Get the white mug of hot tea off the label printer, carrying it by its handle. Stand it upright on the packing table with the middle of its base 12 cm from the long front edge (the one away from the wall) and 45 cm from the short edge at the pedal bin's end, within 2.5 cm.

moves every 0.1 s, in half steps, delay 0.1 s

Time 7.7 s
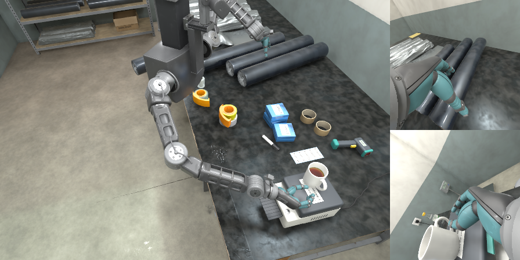C549 R605738369591508540538522410023t515528625i521566625m504566625r488566622e470709401 L603715605532594487469498405096t515512623i521394624m504394625r487393622e522646652

R550506510
R555504510
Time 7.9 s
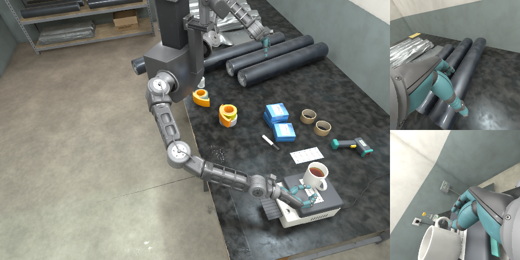C549 R610738370591508540538522410023t515528625i521566625m504566625r488566622e476708403 L604715605532594487469498405096t515512623i521394624m504394625r487393622e522646652

R550504510
R539504507499500502500
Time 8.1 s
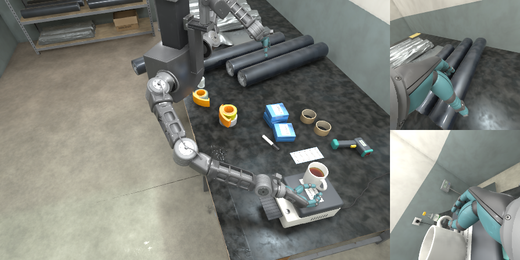C549 R615739371591508541538522410023t515528625i521566625m504566625r488566622e483706405 L604715605532594487469498405096t515512623i521394624m504394625r487393622e522646652

R530502507
R521500503
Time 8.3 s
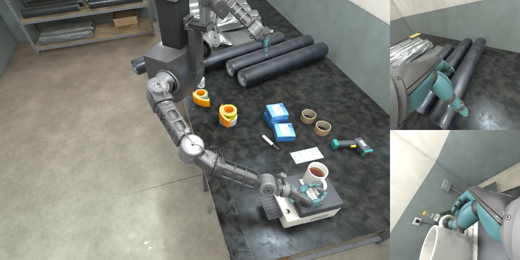C549 R619739372591509541538522410023t515528625i521566625m504566625r488566622e487704407 L604715605532594487469498405096t515512623i521394624m504394625r487393622e522646652

R513502501
R506500501
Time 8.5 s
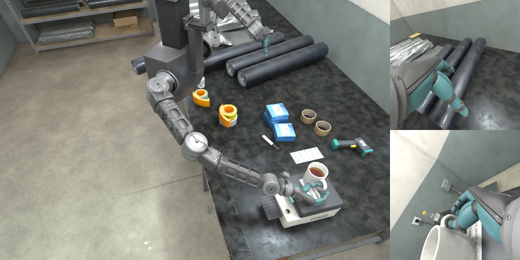C549 R621739372591509541538522410023t515528625i521566625m504566625r488566622e489704408 L604715605532594487469498405096t515512623i521394624m504394625r487393622e522646652

hold
hold
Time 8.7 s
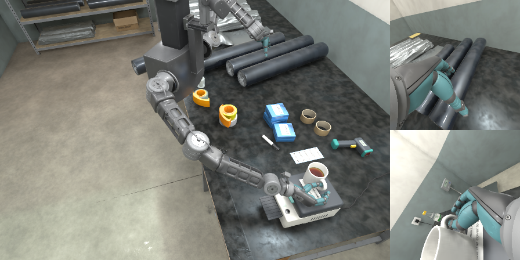C549 R622739373591509541538522410023t515528625i521566625m504566625r488566622e490704409 L604715605532594487469498405096t515512623i521394624m504394625r487393622e522646652

hold
R499500502t500506500i500495500m500495500r500494500
R499498502
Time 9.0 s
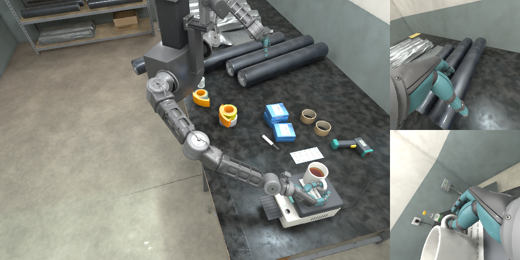C549 R622739373591509541538522410023t515528625i521566625m504566625r488566622e490704409 L604715605532594487469498405096t515512623i521394624m504394625r487393622e522646652

R499496502t500506500i500495500m500495500r500494500
R499496502t500505500i500495500m500495500r500494500
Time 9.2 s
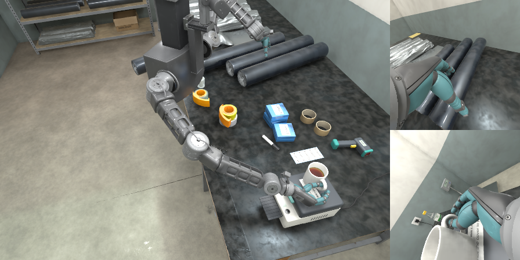C549 R622739373591509541538522410014t515533625i521562625m504562625r488561622e489704408 L604715605532594487469498405096t515512623i521394624m504394625r487393622e522646652

R499498502t500505500i500495500m500495500r500494500
Rt500505500i500495500m500499500r500494500
